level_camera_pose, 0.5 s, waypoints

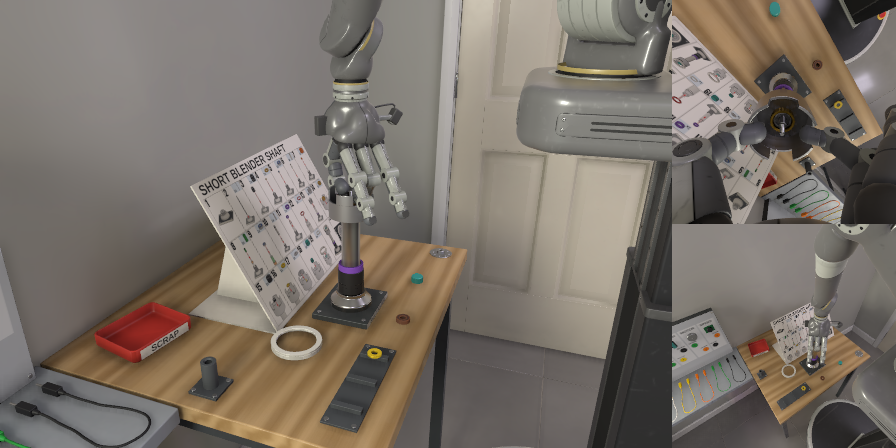R 22 319 904, 0 100 0, 45 0 -90, 38, tips 0 -33 157, 30 121 160, 0 28 158, -30 121 160. Base. Camera 1326, -1 38 93, 100 1 0
R506580476500600500545500410038t500500500i500500500m500500500r500500500 B500500500

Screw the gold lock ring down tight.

R506572475500600500545500410089t500476519i500502498m500528519r500503497
